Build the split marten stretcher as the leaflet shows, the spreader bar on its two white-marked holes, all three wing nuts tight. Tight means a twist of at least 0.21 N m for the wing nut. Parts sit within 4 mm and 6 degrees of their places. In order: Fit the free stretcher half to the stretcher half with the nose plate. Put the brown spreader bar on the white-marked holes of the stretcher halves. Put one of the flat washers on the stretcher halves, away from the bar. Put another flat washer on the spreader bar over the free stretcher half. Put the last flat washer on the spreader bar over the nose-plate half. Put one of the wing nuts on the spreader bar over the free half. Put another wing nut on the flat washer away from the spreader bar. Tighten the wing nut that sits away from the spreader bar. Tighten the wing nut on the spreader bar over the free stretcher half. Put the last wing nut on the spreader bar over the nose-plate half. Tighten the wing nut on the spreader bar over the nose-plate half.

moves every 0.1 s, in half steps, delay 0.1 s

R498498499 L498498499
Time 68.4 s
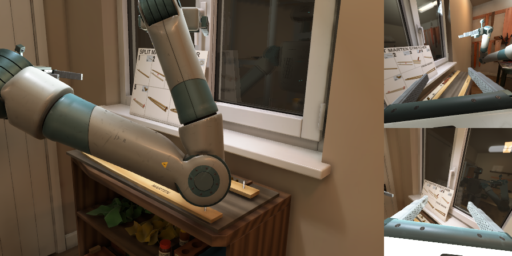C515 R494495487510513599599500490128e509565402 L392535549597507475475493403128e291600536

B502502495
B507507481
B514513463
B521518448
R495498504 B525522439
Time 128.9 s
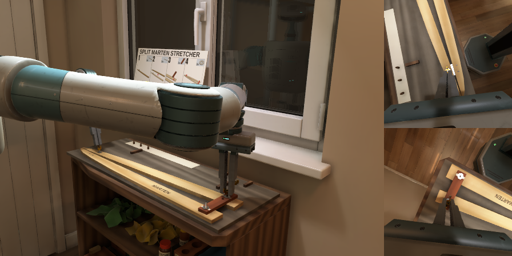C515 R528603463500600500410500543012e502530381 L410601559521594473422500438002e316558600

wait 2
L498500499
L498502499
L498506499
hold
L498504501
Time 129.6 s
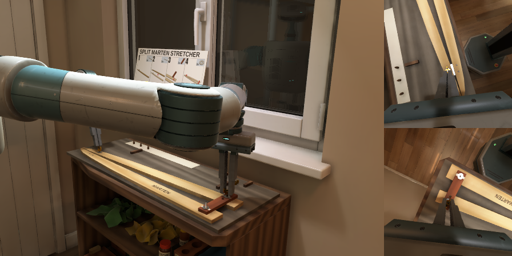C515 R528603463500600500410500543012e502530381 L410602559521594473422500438002e316558600

L498502501500500500540
L498500501500500500540
L498500501500500500540
L498498499500500500512
L498498499498494501500
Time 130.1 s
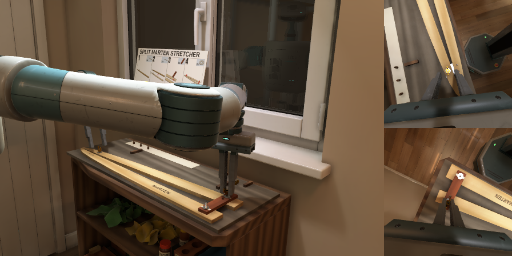C515 R528603463500600500410500543012e502530381 L410603559521594473422500438042e316558600

L497498497495462512500
L496500495490426524500
L498500492489396533500
L498502494488382537500
L500502494488378537500e535500498
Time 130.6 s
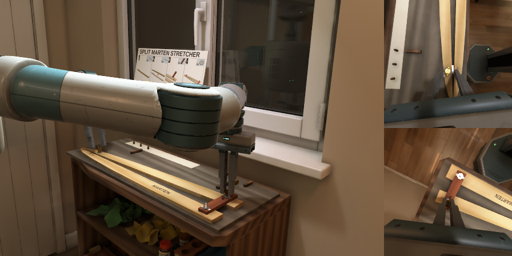C515 R528603463500600500410500543012e502530381 L410603559519595477453488413044e318559599

L500502494489376534500
L500502494491374532500
L502502493493372531500
L501502496494372529500
L503502497496372528500
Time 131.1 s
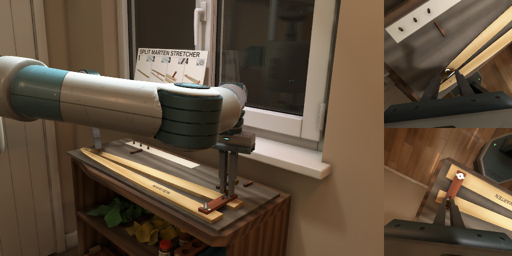C515 R528603463500600500409500543012e502530381 L411604557513598484540480411044e325559599

L501502498497372526500e536496496
L501504498499372523500e534482501
L500504500502372520500e532480501
L500504500503372518500e529468506
L500504500503370518500
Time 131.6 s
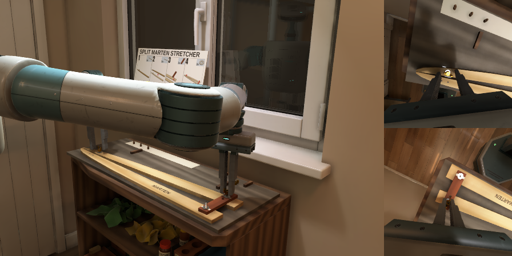C515 R528603463500600500410500543012e502530381 L412605557507599492597491477044e332558598

L500502500505370515500
L498502501506370513500e531500493
L496502501507378510500e527484498
L496502501506410507500
hold
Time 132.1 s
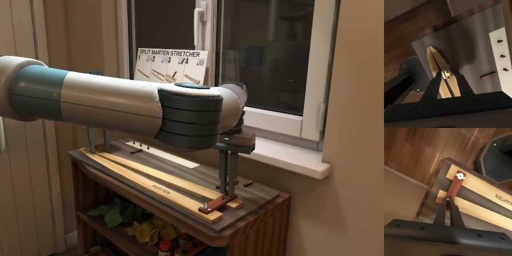C515 R528603463500600500410500543012e502530381 L412606557501600499580500560044e337556598

hold
hold
hold
hold
R497502497 L498498501500500500460
R496508495500506500500 L498498501500508500460
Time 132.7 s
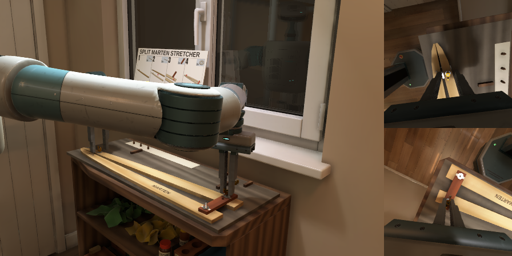C515 R528603463500600500409500543012e502530381 L412606557500600500570500571044e339554598

R496508495500544500500 L498498501500546500471
R497504497500590500500 L498498499500590500500
R498500499500626500500 L498498499500626500500e502472508
R498500499500642500500 L498498499500642500500
R498500499500648500500 L498498499500648500500
